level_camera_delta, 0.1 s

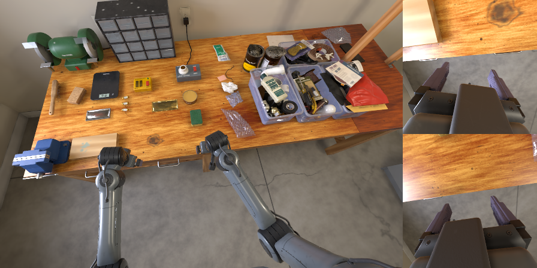R 35 785 249, -10 98 17, 99 7 15, 94. L -339 773 189, -14 98 16, 97 16 -16, 94. Base. Head -8 67. Camera 1020, 0 92 39, 100 0 0

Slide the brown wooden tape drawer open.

R500500500500500500500 L500500500500500500500 B510475537 E501500
